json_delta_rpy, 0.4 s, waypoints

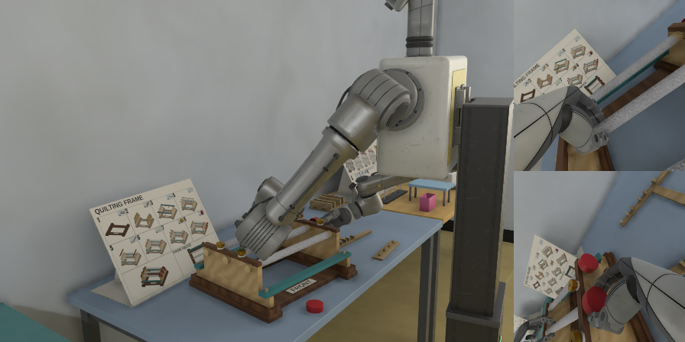R 458 -323 138, 29 95 -4, 77 -26 -58, 41, tips 14 21 133, 26 78 135, 7 78 135, -11 47 60. L 548 -7 146, 0 1 -100, -96 27 0, 17, tips 16 -34 134, 26 -68 135, 7 -68 135, -11 -47 60. Base. Camera -211 1291 739, 48 -85 -22, -87 -49 -3

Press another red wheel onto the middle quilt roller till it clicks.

{"right": {"position": {"x": 0.2, "y": 5.3, "z": 1.0}, "rotation": {"roll": 0.3, "pitch": -0.1, "yaw": 0.3}, "grip": 0.26, "thumb": {"thumb_x": 4.0, "thumb_y": 42.0, "thumb_z": -14.0}, "index": {"index_x": -2.3, "index_y": -19.9, "index_z": -5.1}, "middle": {"middle_x": -1.0, "middle_y": -20.7, "middle_z": -6.8}, "ring": {"ring_x": 0.0, "ring_y": -0.6, "ring_z": 0.4}}, "left": {"position": {"x": -1.6, "y": -5.2, "z": 1.0}, "rotation": {"roll": -0.6, "pitch": 0.2, "yaw": -0.5}, "grip": 0.02, "thumb": {"thumb_x": 5.0, "thumb_y": -40.2, "thumb_z": -20.0}, "index": {"index_x": -3.7, "index_y": 20.4, "index_z": -7.8}, "middle": {"middle_x": -0.7, "middle_y": 19.5, "middle_z": -9.0}, "ring": {"ring_x": 0.0, "ring_y": 0.7, "ring_z": 0.3}}}
